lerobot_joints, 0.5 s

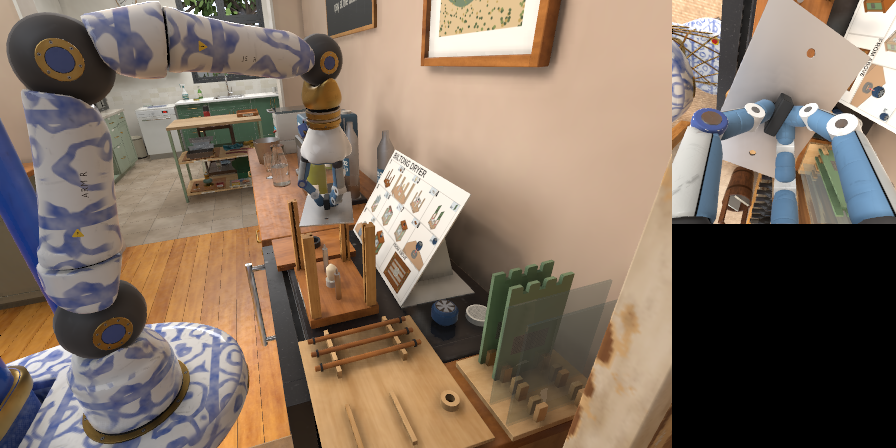R joints -30 5 -15 94 9 77 29, 445 144 288, 4 14 -99, 96 -27 0, 6, tips 0 -18 146, 6 5 144, -5 5 145. Torso joints 536. Base. Camera 303 -470 539, 21 87 -44, 96 -27 -6
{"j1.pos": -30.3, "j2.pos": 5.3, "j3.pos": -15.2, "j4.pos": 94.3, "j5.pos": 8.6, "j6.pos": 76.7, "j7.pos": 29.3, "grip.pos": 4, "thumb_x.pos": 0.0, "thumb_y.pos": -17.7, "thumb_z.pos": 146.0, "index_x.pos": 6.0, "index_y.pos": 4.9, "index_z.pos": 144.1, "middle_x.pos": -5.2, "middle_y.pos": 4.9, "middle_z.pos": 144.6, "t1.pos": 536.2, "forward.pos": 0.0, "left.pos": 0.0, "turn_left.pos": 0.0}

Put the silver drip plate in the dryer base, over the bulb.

{"j1.pos": -36.6, "j2.pos": 13.0, "j3.pos": -15.5, "j4.pos": 89.4, "j5.pos": 13.5, "j6.pos": 74.9, "j7.pos": 18.7, "grip.pos": 0, "thumb_x.pos": 0.0, "thumb_y.pos": -2.6, "thumb_z.pos": 138.0, "index_x.pos": -8.8, "index_y.pos": -5.1, "index_z.pos": 133.3, "middle_x.pos": 10.5, "middle_y.pos": -6.1, "middle_z.pos": 132.7, "t1.pos": 536.6, "forward.pos": 0.0, "left.pos": -0.1, "turn_left.pos": 0.0}
